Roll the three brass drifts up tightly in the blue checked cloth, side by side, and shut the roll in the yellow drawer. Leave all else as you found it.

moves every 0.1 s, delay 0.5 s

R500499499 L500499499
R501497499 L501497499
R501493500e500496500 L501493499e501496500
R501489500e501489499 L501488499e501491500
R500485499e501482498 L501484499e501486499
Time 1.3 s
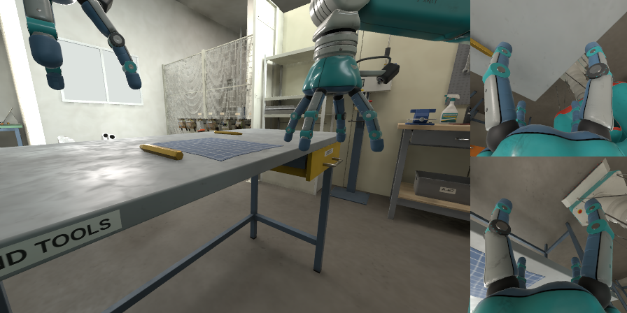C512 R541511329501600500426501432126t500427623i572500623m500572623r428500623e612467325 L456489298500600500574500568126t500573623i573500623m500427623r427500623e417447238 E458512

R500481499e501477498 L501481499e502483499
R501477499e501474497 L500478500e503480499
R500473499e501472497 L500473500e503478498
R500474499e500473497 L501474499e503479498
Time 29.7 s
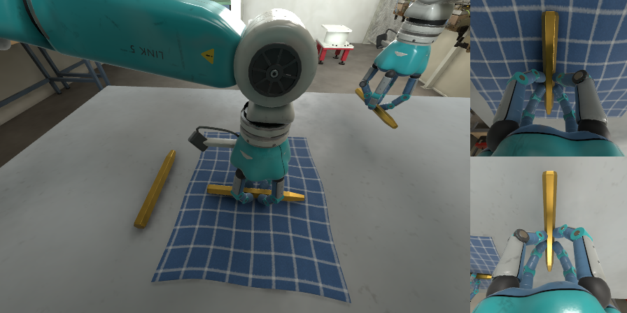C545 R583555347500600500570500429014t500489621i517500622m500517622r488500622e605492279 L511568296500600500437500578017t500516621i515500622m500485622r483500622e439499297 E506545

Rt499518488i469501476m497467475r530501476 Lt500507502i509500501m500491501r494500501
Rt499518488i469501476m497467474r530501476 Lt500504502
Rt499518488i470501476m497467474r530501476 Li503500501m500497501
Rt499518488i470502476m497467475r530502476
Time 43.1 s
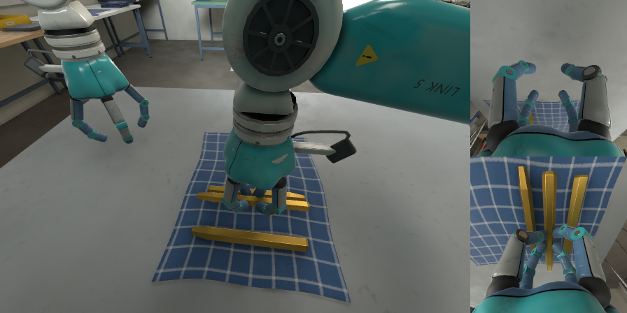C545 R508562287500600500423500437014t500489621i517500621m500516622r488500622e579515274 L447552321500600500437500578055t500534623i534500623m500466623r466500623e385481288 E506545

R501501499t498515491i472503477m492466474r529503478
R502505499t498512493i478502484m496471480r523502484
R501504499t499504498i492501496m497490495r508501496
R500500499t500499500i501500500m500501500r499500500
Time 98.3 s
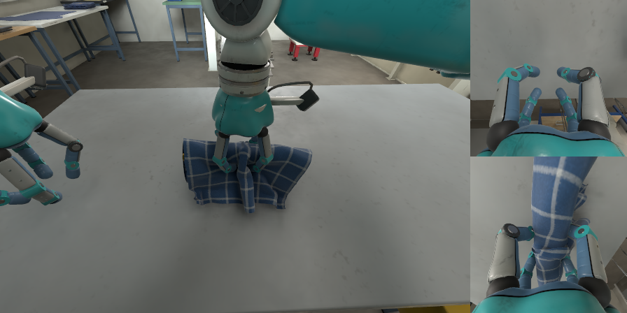C545 R503556304500600500435500424030t500478620i522500620m500521620r483500618e572506281 L439549286500600500569500572040t500527623i527500623m500473623r474500623e375463280 E506545

Rm500471482
Rt500521490i470500483m500475485r521500487
hold
Rm500479488
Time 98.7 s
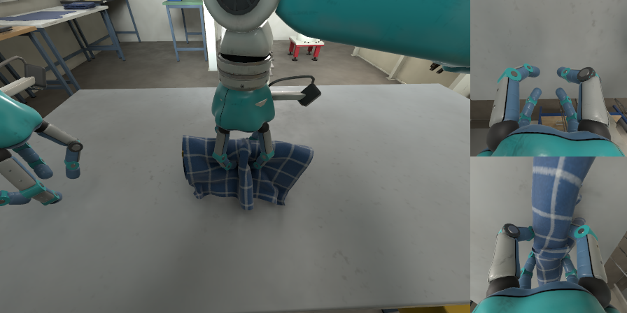C545 R503555304500600499434500424030t500478620i522500620m500521620r483500619e573505281 L439549286500600500569500572040t500527623i527500623m500473623r474500623e375463280 E506545

hold
Rm500479487
hold
hold
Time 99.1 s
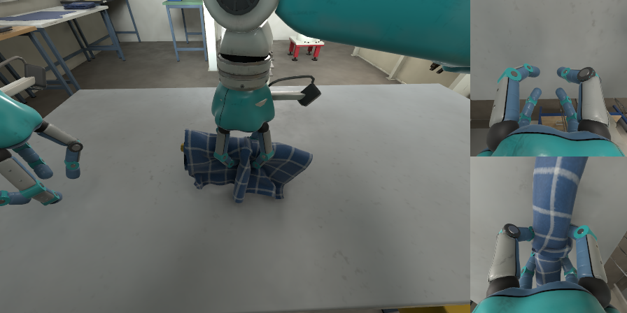C545 R503555304500600500434500424022t500478620i520500619m500514617r490500616e572505281 L439549286500600500569500572040t500527623i527500623m500473623r474500623e375463280 E506545

hold
hold
R520494492
R540491486
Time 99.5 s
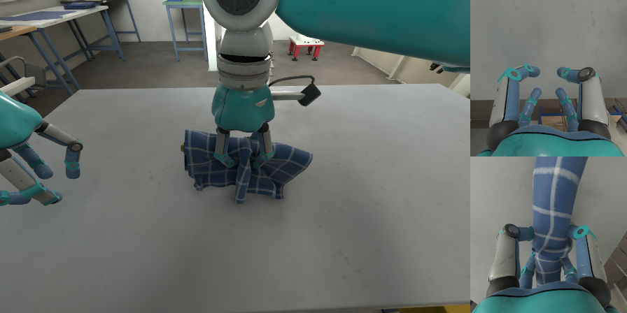C545 R503555304500600499434500424022t500478620i520500619m500514617r490500616e572505281 L439549286500600500569500572040t500527623i527500623m500473623r474500623e375463280 E506545

R550491484501500500500t500522489
R548491484
R546492484
R545491484
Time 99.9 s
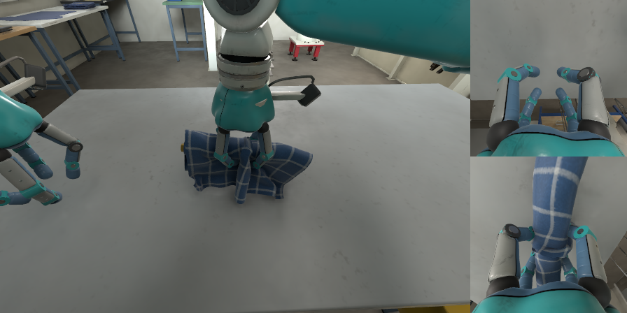C545 R504555303500600500435499424022t500479620i520500619m500514617r490500616e573505281 L439549286500600500569500572040t500527623i527500623m500473623r474500623e375463280 E506545

R547491484
R547492484
R546492483
R546492483500500499500
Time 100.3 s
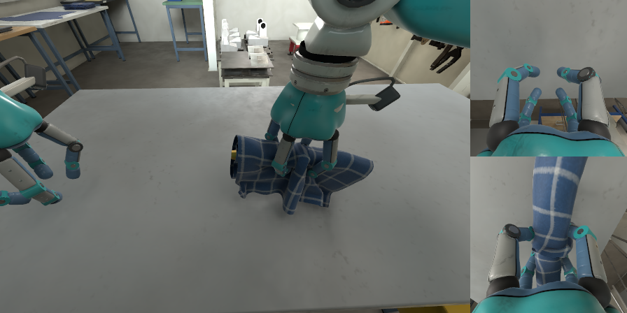C545 R525553297499600500435500424022t500479620i520500619m500514617r490500616e592506277 L439549286500600500569500572040t500527623i527500623m500473623r474500623e375463280 E506545

R546493483
R547494483
R546494482501500500500
R546495481
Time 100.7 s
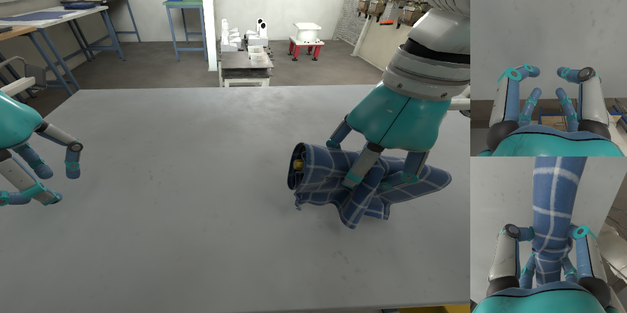C545 R546551290499600500434500424022t500479620i520500619m500514617r490500616e612504268 L439549286500600500569500572040t500527623i527500623m500473623r474500623e375463280 E506545

R545496481502501500500
R545496481
R544496480502501499500
R544497480502501499500
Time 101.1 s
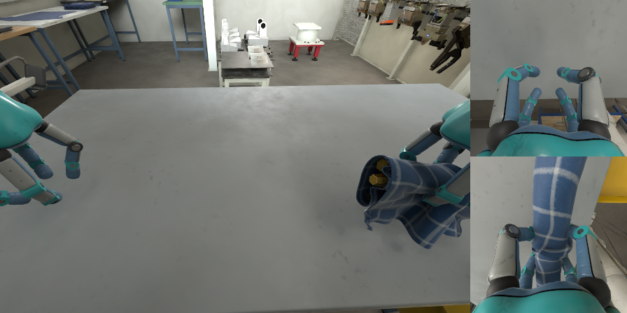C545 R566550284500600500434500425022t500479620i520500619m500514617r490500616e630498254 L439549286500600500569500572040t500527623i527500623m500473623r474500623e375463280 E506545

R545497480502501500500
R545497480502501500500
R544498480503501500500
R542501478503502499500
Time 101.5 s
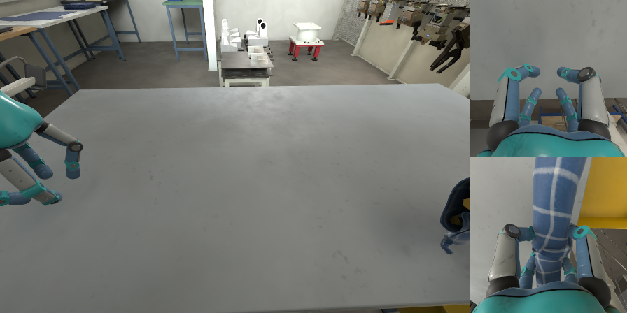C545 R587550276499600503433502425022t500479620i520500619m500514617r490500616e644485234 L439549286500600500569500572040t500527623i527500623m500473623r474500623e375463280 E506545

R536507473505502499500
R530512470508501500500
R519514470509500500500
R509515473510500499500
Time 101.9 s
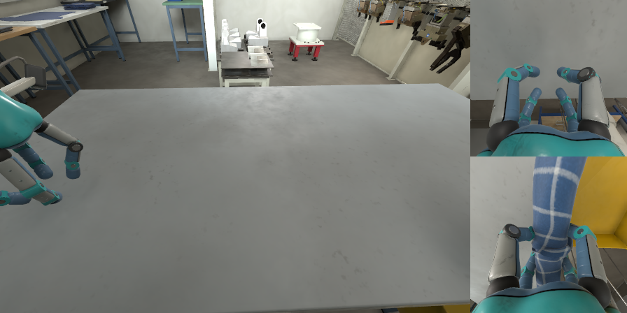C545 R607550267499600506432504426022t500479620i520500619m500514617r490500616e649466216 L439549286500600500569500572040t500527623i527500623m500473623r474500623e375463280 E506545

R503516475510500499500m500479487
R501515476509500500500
R500515477508499500500
R500513480507499500500m500479487
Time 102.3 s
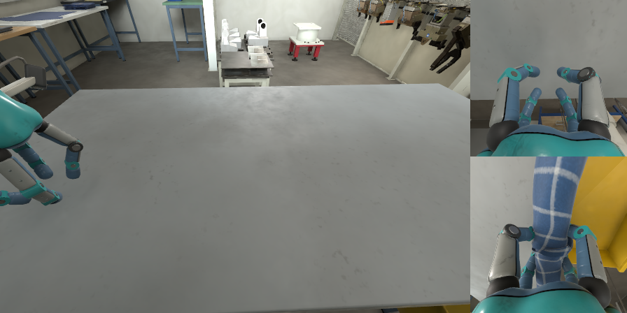C545 R622556256500599515431511429022t500479620i520500620m500514617r491500616e646449207 L439549286500600500569500572040t500527623i527500623m500473623r474500623e375463281 E506545

R499506487505500500500
hold
Ri470500482
hold
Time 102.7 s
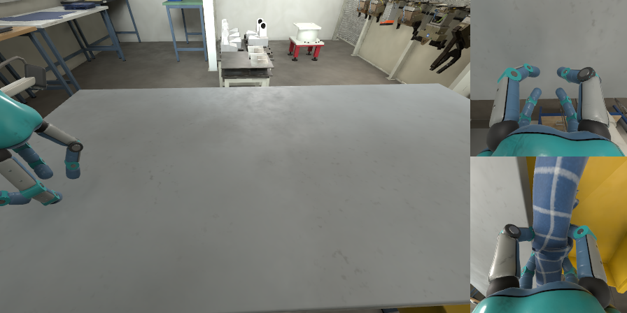C545 R623564245499596529431520431021t500479620i520500620m500514617r491500616e646448204 L439549286500600500569500572040t500527623i527500623m500473623r474500623e375463280 E506545

R500496500
hold
R500499499501500500500
R500513497507500500500
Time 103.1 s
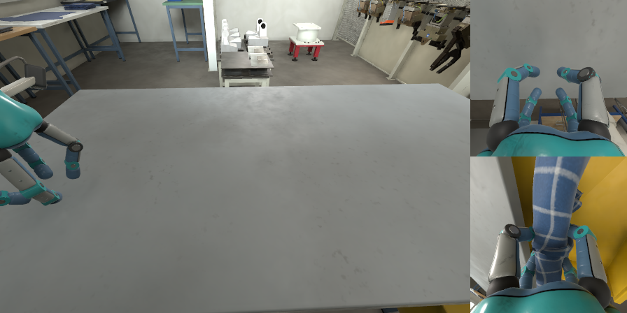C545 R623568240499594534431524432021t500479620i520500620m500513617r492500616e647451203 L439549286500600500569500572040t500527623i527500623m500473623r474500623e375463281 E506545

R500528494512500500500e505537484
R500534490511500500500r517500489e503543478
R501531486507500500500
R500527483502500500500
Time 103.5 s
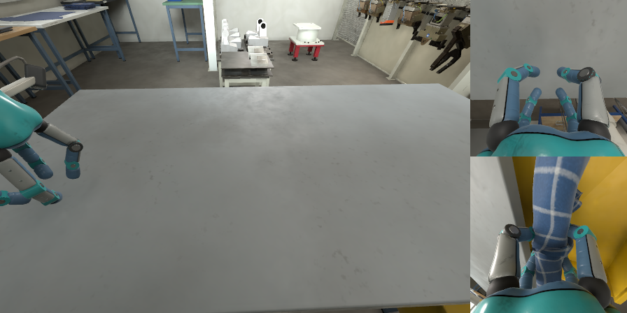C545 R623568241499594534431524432021t500479620i520500620m500513617r492500616e647451203 L439549286500600500569500572040t500527623i527500623m500473623r474500623e375463281 E506545

R500524480498500500500
R500519479493500499500
R500516478489500499500
R500513482487500500500
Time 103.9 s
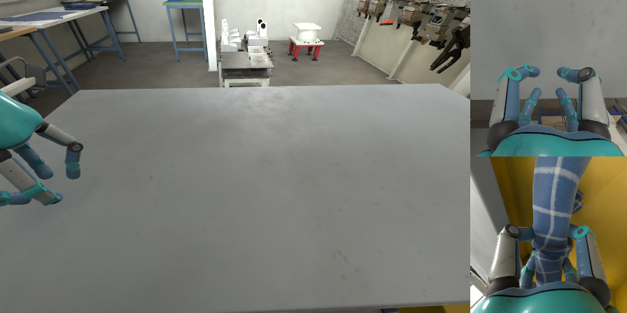C545 R623581238499588547431533436021t500479620i520500620m500513617r492500615e648465197 L439549286500600500569500572040t500527623i527500623m500473623r474500623e374463281 E506545

R500512486486500500500
R500511491486500499500
R500510493486501500500
R499504496491501500500
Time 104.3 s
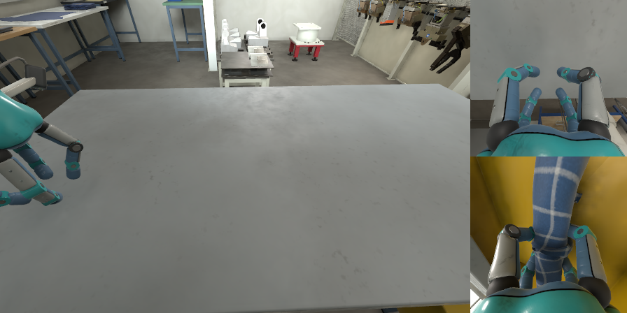C545 R623593230499591542431530434021t500479620i520500620m500513617r492500615e647476192 L439549286500600500569500572040t500527623i527500623m500473623r474500623e375463281 E506545

R499500496496500500500
hold
hold
hold
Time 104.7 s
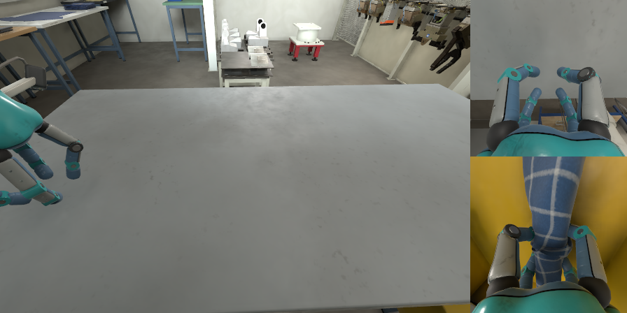C545 R624600224500597523431516429020t500479620i520500619m500513617r492500615e648479198 L439549286500600500569500572040t500527623i527500623m500473623r474500623e375463281 E506545

R500501499498500500500t500518492i474500486m500484491r512500494
R500500499496500500500t500505499i490500497m500499501r496500503
R500499499496501500500t500491503i508500503m500516506r479500508
R500499499496500501500t500487503i514500503m500521506r473500508
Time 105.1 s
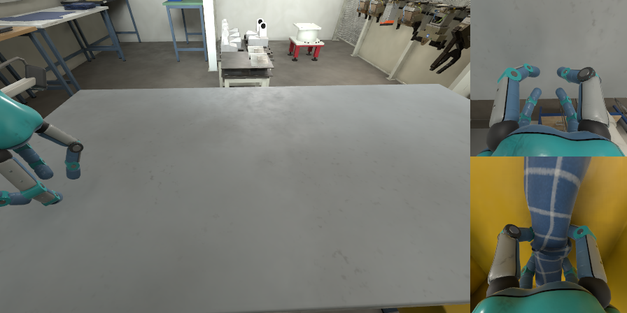C545 R624600223500598518431513428020t500479620i520500619m500513617r493500615e648480202 L439550286500600500569500572040t500527623i527500623m500473623r474500623e375463281 E506545

R499499499496500501500t500487502i514500502m500522504r470500508
R498499500496500500500t500493501i508500501m500513501r474500507
R499500501496500500500t500488500i512500499m500515499r468500504
R500499502497500500500t500482499i520500498m500521497r476500499
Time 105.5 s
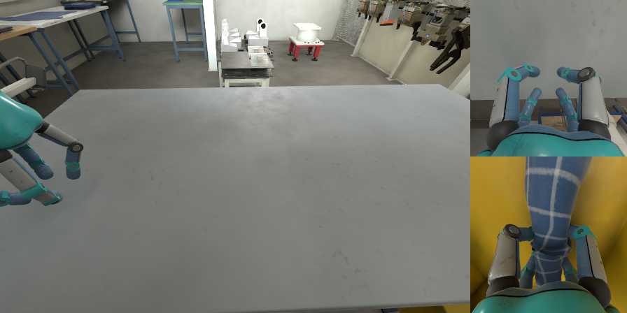C545 R624600223500599515431511428023t500478621i522500621m500514618r491500615e649480203 L439550286500600500569500572040t500527623i527500623m500473623r474500623e375463281 E506545

R500499501497500500500t500487500i518500499m500513499r488500499
R499499500497500500500t500494500i508500500m500505500r499500500
R500498499497500500500i500500501m500498501
R500498500497500500500i497500501
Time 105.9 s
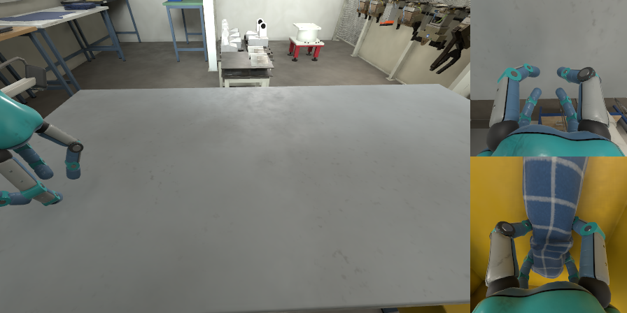C545 R624600223500600509431506428060t500464623i536500623m500537624r463500623e649479206 L439550286500600500569500572040t500527623i527500623m500473623r474500623e375463281 E506545

R500499499497500500500i497500500
R500497499497500500500t500503500i496500500m500495500r505500500
R500488499t500507500i490500500m500490500r510500500
R500478499t500511499i486500499m500485499r516500499
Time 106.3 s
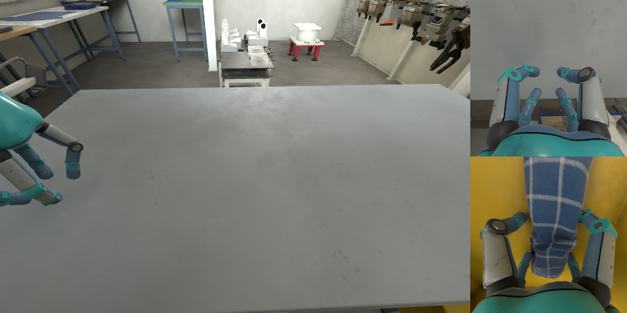C545 R624600223500600504431503427088t500450623i553500623m500551623r448500623e649479209 L439549286500600500569500572040t500527623i527500623m500473623r474500623e375463281 E506545

R500471498i489500499m500489499r512500499
R500466496t500495500i505500500m500506500r495500500
R500461492t500491501i511500501m500512501r489500501
R500459489
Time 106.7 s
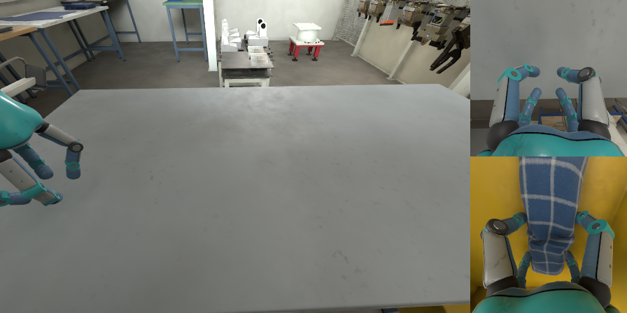C545 R624599223500600500431500427082t500452623i549500623m500548623r450500623e649478211 L439549286500600500569500572040t500527623i527500623m500473623r474500623e375463281 E506545

R499473492t500496500m500506500r495500500
R499491497
hold
R501499500
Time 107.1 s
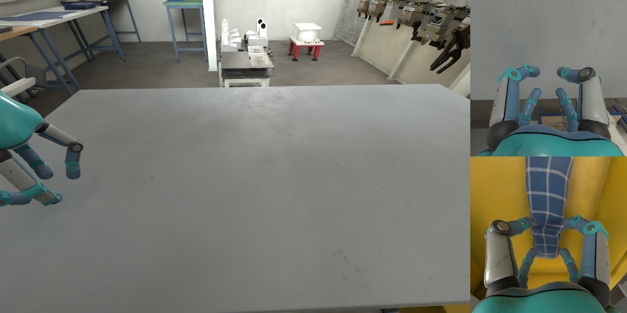C545 R624586222500600500431500427070t500457623i541500623m500540623r459500623e649467209 L439549286500600500569500572040t500527623i527500623m500473623r474500623e375463281 E506545

E498500
E484501
E458504
E425508
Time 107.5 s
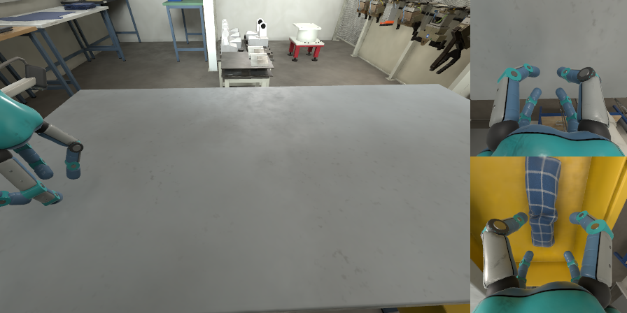C545 R624577219500600500431500428085t500451623i549500624m500549623r451500623e648456205 L439550286500600500569500572040t500527623i527500623m500473623r474500623e375463281 E506545

E394512
E371514
E358515
E357515
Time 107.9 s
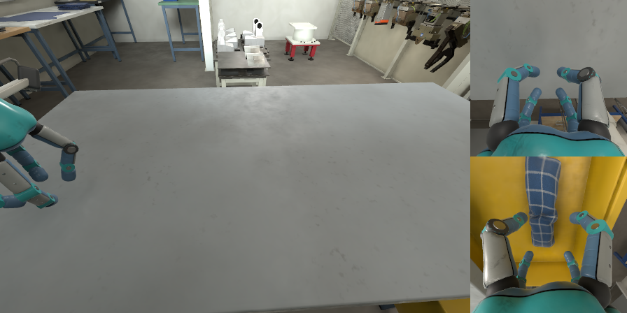C545 R624577224500600500434500425085t500451623i549500624m500549623r451500623e649456210 L437549284500600500567500574040t500527623i527500623m500473623r474500623e373463276 E504545

E369514
E391512
E424509
hold
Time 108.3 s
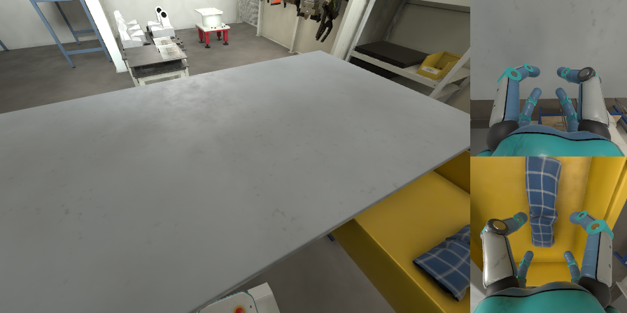C548 R614576279500600500474500403085t500451623i549500624m500549623r451500623e642455278 L419548250500600500527500596040t500527623i527500623m500473623r474500623e366462215 E478548

hold
hold
hold
hold
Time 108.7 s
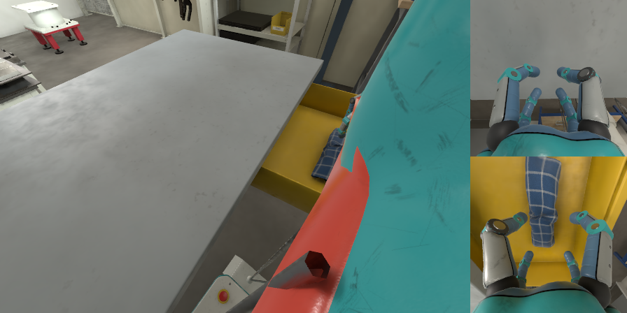C551 R571574331500600500529500404085t500451623i549500624m500549623r451500623e595453345 L421547204500600500472500596040t500527623i527500623m500473623r474500623e394461146 E446551

hold
hold
R510497497502500503500
R520495493504500507500
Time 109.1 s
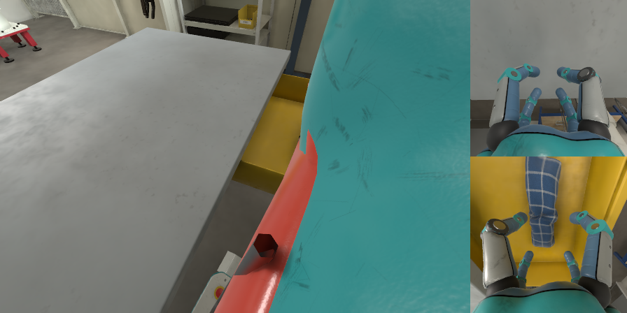C552 R561574338500600500538500407085t500451623i549500624m500549623r451500623e584453354 L424547197500600500463500593040t500527623i527500623m500473623r474500623e403461136 E440552

R524493490504500509500
R523493490504499509500
R522494491504499509500
R522494491503500509500
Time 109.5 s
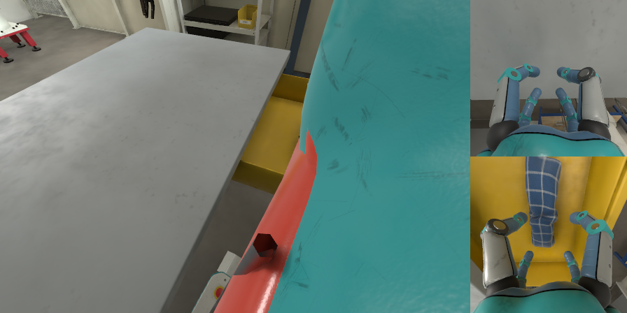C552 R561574338499600500538501407085t500451623i549500624m500549623r451500623e584453354 L424547197500600500463500593040t500527623i527500623m500473623r474500623e403461136 E440552

R523493490503500509500
R525493489504499510500
R533492486506499513500
R540490483507500516500
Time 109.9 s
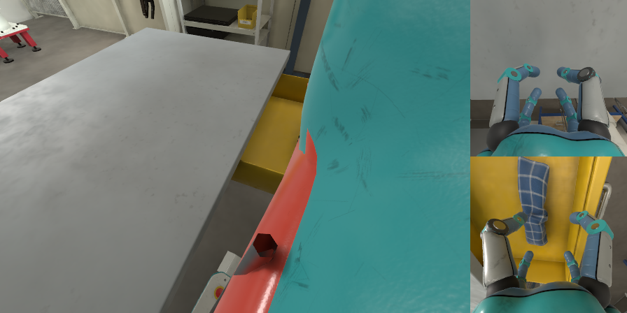C552 R571572334487599506537511408085t500451623i549500624m500549623r451500623e587450352 L424547197500600500463500593040t500527623i527500623m500473623r474500623e403461136 E440552

R543491481507500517500e523526490
R540496481507499517500e526534486
R531513485505500513500e525540485
R520531491503500507500e519545484
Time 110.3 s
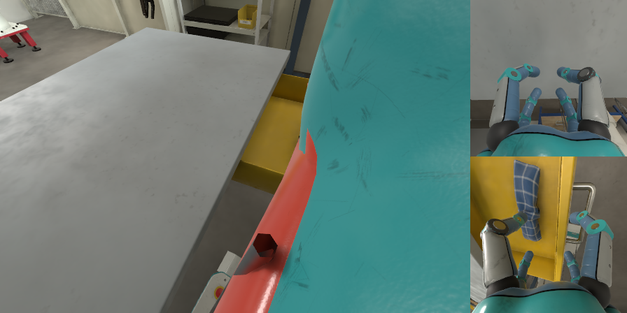C552 R582569330473596512535521409085t500451623i549500624m500549623r451500623e589450350 L424547197500600500463500593040t500527623i527500623m500473623r474500623e403461136 E440552

R510543497502500503500
R502549500
R495547502
R490540505
